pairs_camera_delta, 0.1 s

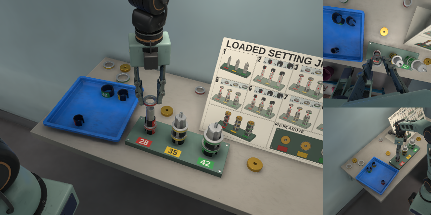R -32 -31 726, -2 71 70, 99 -7 10, 38. Base. Camera 653, 2 -72 -70

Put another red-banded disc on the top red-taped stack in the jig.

position x=+0 y=+8 z=+8 rotation rx=-0.1 ry=+0.1 rz=+0.0 grip=-9 | base forward=+0 left=+0 turn_left=+0.0
